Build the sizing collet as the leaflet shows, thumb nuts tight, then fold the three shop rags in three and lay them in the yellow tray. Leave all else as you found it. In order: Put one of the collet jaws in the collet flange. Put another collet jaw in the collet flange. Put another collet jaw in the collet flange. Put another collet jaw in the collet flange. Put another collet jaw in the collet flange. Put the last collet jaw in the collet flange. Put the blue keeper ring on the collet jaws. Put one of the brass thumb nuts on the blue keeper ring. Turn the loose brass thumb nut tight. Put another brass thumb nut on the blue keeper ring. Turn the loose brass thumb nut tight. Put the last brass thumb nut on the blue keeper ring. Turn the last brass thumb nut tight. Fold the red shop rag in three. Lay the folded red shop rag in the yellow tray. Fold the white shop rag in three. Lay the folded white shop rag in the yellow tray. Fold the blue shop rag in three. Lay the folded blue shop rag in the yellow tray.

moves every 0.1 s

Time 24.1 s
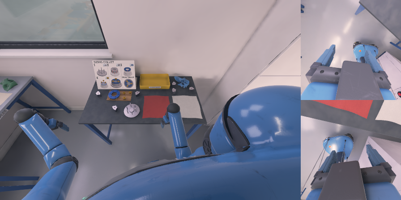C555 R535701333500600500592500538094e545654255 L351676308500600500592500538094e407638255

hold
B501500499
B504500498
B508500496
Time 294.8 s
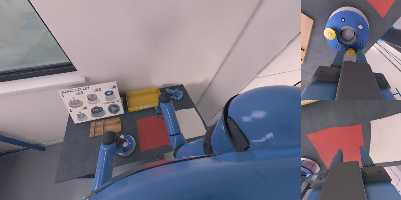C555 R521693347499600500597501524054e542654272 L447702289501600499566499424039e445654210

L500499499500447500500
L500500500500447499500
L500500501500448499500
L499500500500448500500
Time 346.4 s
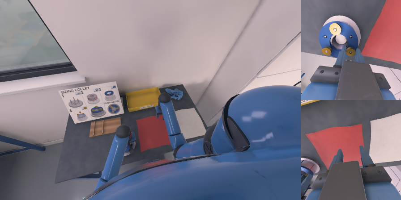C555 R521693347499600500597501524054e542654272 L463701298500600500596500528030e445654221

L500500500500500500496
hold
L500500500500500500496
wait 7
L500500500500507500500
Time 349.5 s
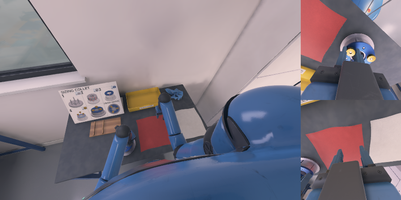C555 R521693347499600500597501524054e542654272 L463701298500600500417500445027e445654221

L500500500500532500500
L500500500500517500500
hold
hold
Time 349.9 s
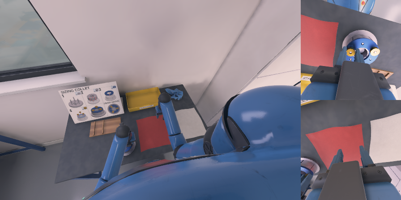C555 R521693347499600500597501524054e542654272 L463701298500600500404500472027e445654221

L500500500500500500515
hold
hold
hold
hold
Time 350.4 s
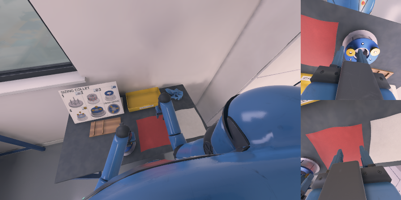C555 R521693347499600500597501524054e542654272 L463701298500600500404500472042e445654221

hold
L500500500500492500500
L500500500500471500500
L500499500500453500500
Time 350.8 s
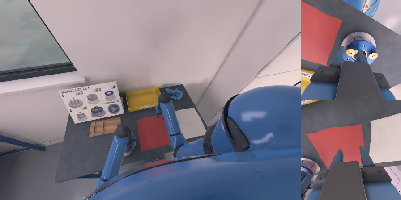C555 R521693347499600500597501524054e542654272 L463701298500600500417500444042e445654221

L500499499500448500500
L500500499500447500500
L500500500501447500500
L500500500501447500500
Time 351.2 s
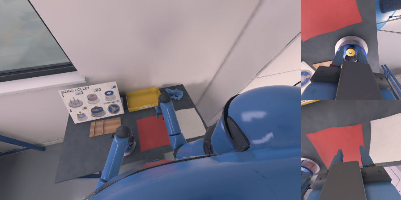C555 R521693347499600500597501524054e542654272 L463701298500600501483501401042e445654220

L500500500500447500500
L500500501500447500500
L500499501500447500500
L500499500500448500500
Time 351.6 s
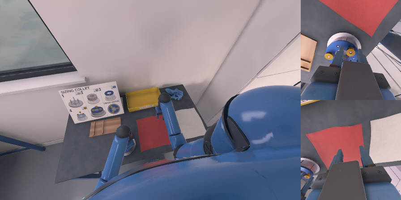C555 R521693347499600500597501524054e542654272 L463701298499600501560501420042e445654221

L500500500500448500500
L500500500500447500500
L500500499501447500500
L500500499501447500500
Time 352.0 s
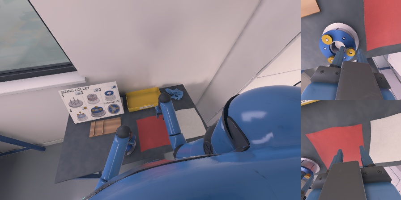C555 R521693347499600500597501524054e542654272 L463701298499600501598501479042e445654221

L500500500500449499500
L500499500500467499500
hold
hold
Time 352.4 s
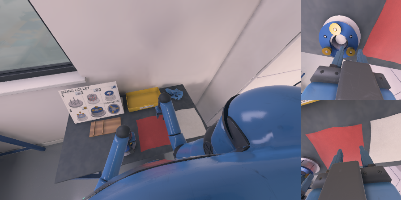C555 R521693347499600500597501524054e542654272 L463701298499600500596501528042e445654221

hold
L499500500
hold
L500500500
hold
L500500500500500500496
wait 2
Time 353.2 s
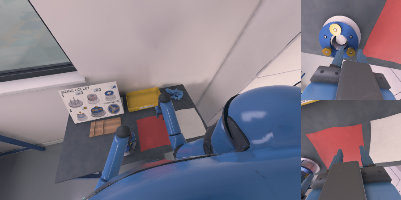C555 R521693347499600500597501524054e542654272 L463701298499600500596501528042e445654221

hold
hold
L500500500500500500496
hold
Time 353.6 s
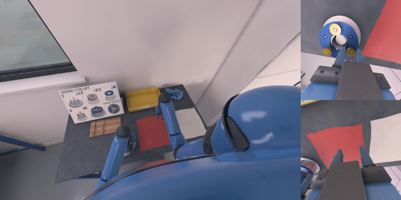C555 R521693347499600500597501524054e542654272 L463701298499600500596501528034e445654221

L500499500500500500496
hold
L500500499500500500496
hold
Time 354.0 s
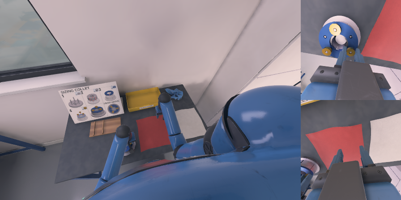C555 R521693347499600500597501524054e542654272 L463701298499600500596500528028e445654221

L500500499500500501496
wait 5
L500500500
hold
hold
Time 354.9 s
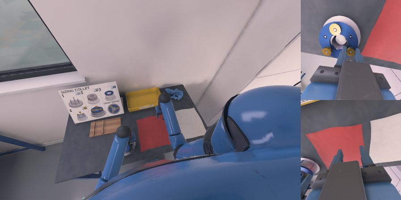C555 R521693347499600500597501524054e542654272 L463701298499600501596501528027e445654221

L500500500500507500500
L500500500500523500500
L500500500500535500500
L500500500500538500500
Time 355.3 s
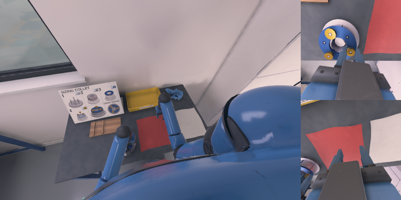C555 R521693347499600500597501524054e542654272 L463701298499600501600501497027e445654221

L500500500499538500500
L500500499499539500500
L500500499500539500500
L500500499500539500500
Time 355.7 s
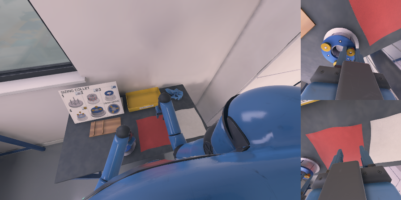C555 R521693347499600500597501524054e542654272 L463701298500600501585501448027e445654220

L500500500500538500500
L500500500500538500500
L500500500500539500500
L500500500500539500500
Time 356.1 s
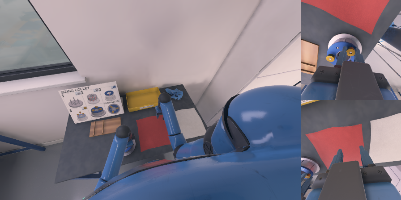C555 R521693347499600500597501524054e542654272 L463701298500600501541501409027e445654221

L500500500500539500500
L500500500500539501500
L500500500500538501500
L500500500500538500500
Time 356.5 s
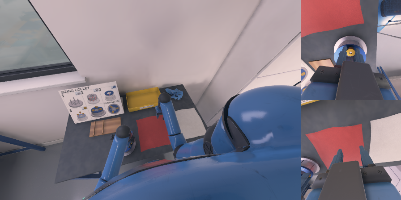C555 R521693347499600500597501524054e542654272 L463701298500600501475500403027e445654221

L500500500500539500500
L500500500500539500500
L500500500500539500500
L500500500500539500500
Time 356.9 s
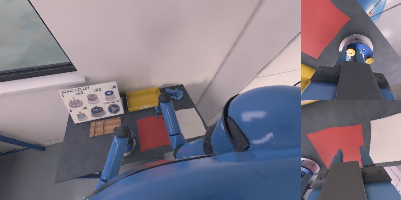C555 R521693347499600500597501524054e542654272 L463701298500600500425500434027e445654221

L500500500500538500500
L500500500500531500500
L500500500500516500500
hold
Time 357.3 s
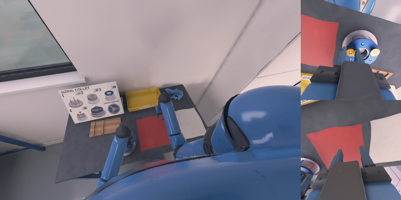C555 R521693347499600500597501524054e542654272 L463701298501600500404501471027e445654221

hold
L500500500500500500515
hold
hold
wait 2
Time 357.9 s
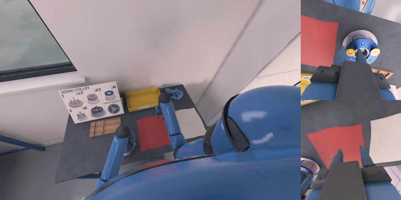C555 R521693347499600500597501524054e542654272 L463701298501600500404501472037e445654221

hold
hold
hold
L500499500500490500500
L500499500500468500500
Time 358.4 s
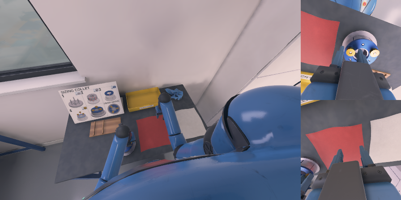C555 R521693347499600500597501524054e542654272 L463701298501600500409501459042e445654221

L500500500500453500500
L500500500500448500500
L500500500500447500500
L500500500501447500500
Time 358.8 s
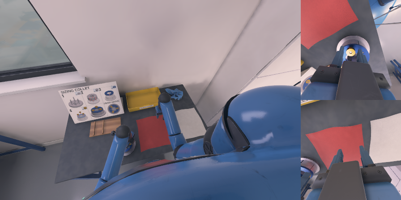C555 R521693347499600500597501524054e542654272 L463701298500600501456501410042e445654220

L500500500501447500500
L500500500500447500500
L500499500500447500500
L500499500500448500500
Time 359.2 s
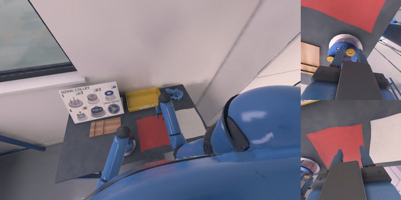C555 R521693347499600500597501524054e542654272 L463701298499600501545501410042e445654220

L499500500500447500500
L499500500500447500500
L500500500500447500500
L500500500501447500500
